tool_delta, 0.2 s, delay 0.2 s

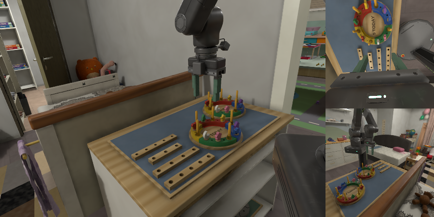R 123 224 617, 0 100 0, 66 0 -76, 69. Base. Camera 439, -3 39 92, 100 9 0

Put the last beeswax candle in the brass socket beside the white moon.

R494516481500500500500 B500500500
